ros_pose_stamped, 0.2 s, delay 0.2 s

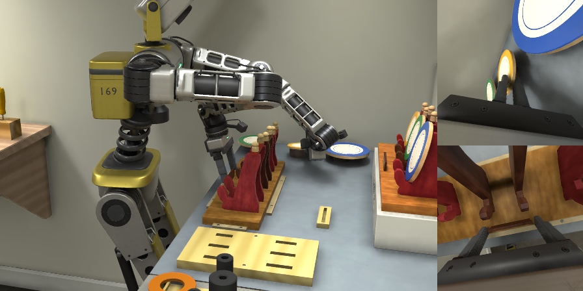R 254 25 49, 28 -6 -96, -20 -98 0, 98. L 512 275 48, -17 87 -46, 9 -45 -89, 13. Base. Camera 296 -1525 640, -5 95 -31, 100 5 0
right_pose: {position: {x: 0.2543, y: 0.0253, z: 0.0485}, orientation: {x: 0.985, y: -0.101, z: 0.142, w: 0.016}}
right_gripper: {position: 0.0981}
left_pose: {position: {x: 0.5124, y: 0.2753, z: 0.0478}, orientation: {x: -0.851, y: -0.083, z: 0.049, w: 0.516}}
left_gripper: {position: 0.0126}
base: {forward: 0.0000, left: 0.0000, turn_left: 0.000}

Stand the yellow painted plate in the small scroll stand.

right_pose: {position: {x: 0.2625, y: 0.0018, z: 0.1156}, orientation: {x: 0.985, y: -0.101, z: 0.141, w: 0.016}}
left_pose: {position: {x: 0.5099, y: 0.2809, z: 0.0816}, orientation: {x: -0.863, y: -0.089, z: 0.049, w: 0.495}}
left_gripper: {position: 0.0000}
base: {forward: -0.0002, left: 0.0000, turn_left: 0.000}
